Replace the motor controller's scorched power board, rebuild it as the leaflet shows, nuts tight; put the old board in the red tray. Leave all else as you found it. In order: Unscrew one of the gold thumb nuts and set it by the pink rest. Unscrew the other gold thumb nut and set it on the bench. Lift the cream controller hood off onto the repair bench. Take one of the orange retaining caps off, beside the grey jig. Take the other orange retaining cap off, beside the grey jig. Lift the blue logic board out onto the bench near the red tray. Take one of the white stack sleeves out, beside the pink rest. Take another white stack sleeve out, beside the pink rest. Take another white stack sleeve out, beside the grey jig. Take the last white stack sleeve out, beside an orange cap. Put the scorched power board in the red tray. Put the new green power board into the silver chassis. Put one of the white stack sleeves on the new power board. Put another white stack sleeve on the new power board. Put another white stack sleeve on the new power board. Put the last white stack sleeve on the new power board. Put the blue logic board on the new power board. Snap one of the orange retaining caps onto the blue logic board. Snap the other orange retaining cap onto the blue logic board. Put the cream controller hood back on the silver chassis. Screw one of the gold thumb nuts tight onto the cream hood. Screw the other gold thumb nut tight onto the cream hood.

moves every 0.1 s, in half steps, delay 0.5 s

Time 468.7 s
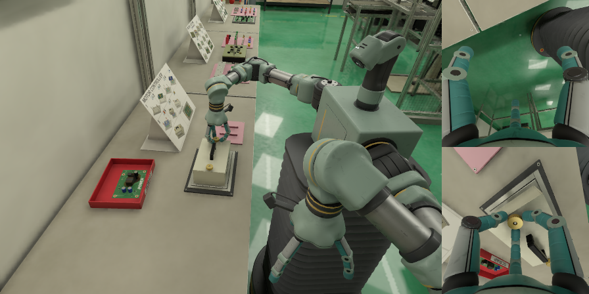C538 R499682499500600500531500405034t500474646i522511645m479513646e542624555 L546630329500600500495500600142t500582647i571459647m429459647e596600289

hold
hold
R502492502
R502482502
R505464503
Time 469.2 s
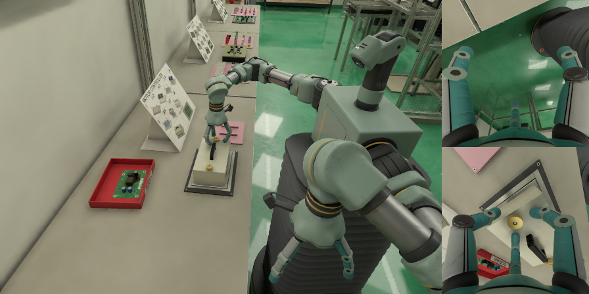C538 R499682499500600500531500405057t500463647i531518646m468519646e542624555 L546630329500600500495500600142t500582647i571459647m429459647e596600289

R507444505
R523426514
R543418529
R566418544
R582424555
R589430558
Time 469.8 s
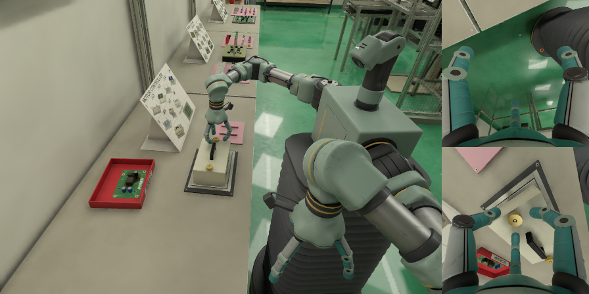C538 R499678499500600500531500405057t500463647i531518646m468519646e542623555 L546630329500600500495500600142t500582647i571459647m429459647e596600289

R589436558
R577446550
R560458541
R539472526
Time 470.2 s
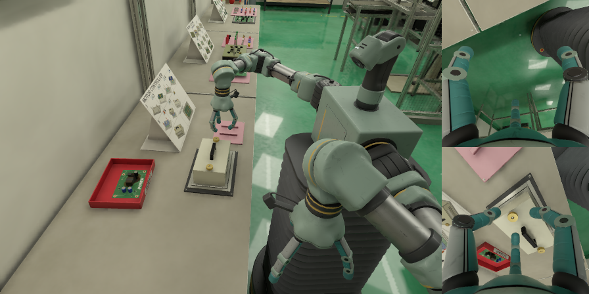C538 R506665504500600500531500405057t500463647i532518646m468519646e547617559 L546630329500600500495500600142t500582647i571459647m429459647e596600289

R520484513
hold
hold
R502498502
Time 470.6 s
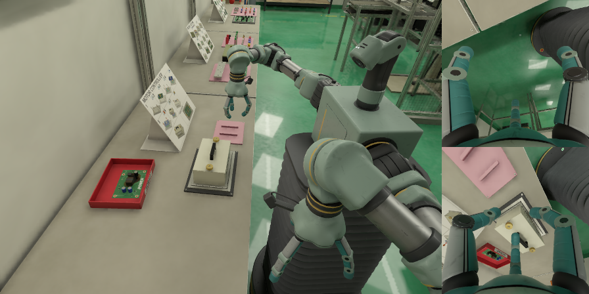C538 R520655513499600499531500405057t500463647i532518646m468519646e560613567 L546630329500600500495500600142t500582647i571459647m429459647e596600289

hold
hold
hold
hold
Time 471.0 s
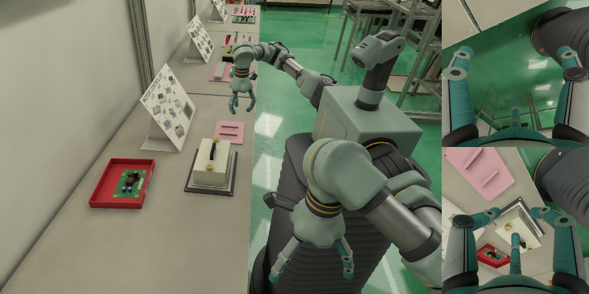C538 R523653515500600500531500405057t500463647i532518646m468519646e565612569 L546630329500600500495500600142t500582647i571459647m429459647e596600289

hold
hold
R502498500
hold
